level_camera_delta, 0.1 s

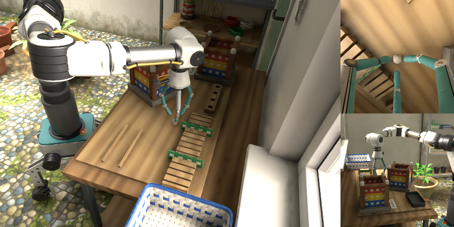R 50 647 720, 0 100 0, -5 0 100, 34, tips 0 -23 200, 20 12 199, -20 12 200. Base. Camera 1481, 3 67 75, 100 -5 0

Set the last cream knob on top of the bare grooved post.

R498521500500500500501t500499500i500500500m500500500 B500500500
